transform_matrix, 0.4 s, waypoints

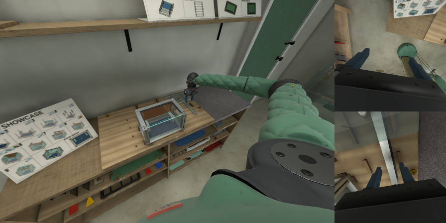R 737 -564 933, 0 0 -100, -1 -100 0, 48. L 495 600 1435, 0 0 -100, 0 -100 0, 110. Base. Head -27 43. Camera 132 -37 1539, 65 -33 -69, -45 -89 0
right matrix: 1.000 -0.008 -0.001 0.737 -0.008 -1.000 -0.004 -0.564 -0.001 0.004 -1.000 0.933; gripper: 0.048
left matrix: 1.000 0.000 -0.001 0.495 0.000 -1.000 -0.001 0.600 -0.001 0.001 -1.000 1.435; gripper: 0.110
base: 0.000 0.000 0.000
head: -0.470 0.756

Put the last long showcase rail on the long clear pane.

right matrix: 1.000 0.002 0.004 0.784 0.002 -1.000 0.006 -0.562 0.004 -0.006 -1.000 0.897
left matrix: 1.000 0.000 -0.001 0.497 0.000 -1.000 -0.001 0.601 -0.001 0.001 -1.000 1.434
base: 0.000 0.000 -0.001
head: -0.467 0.755
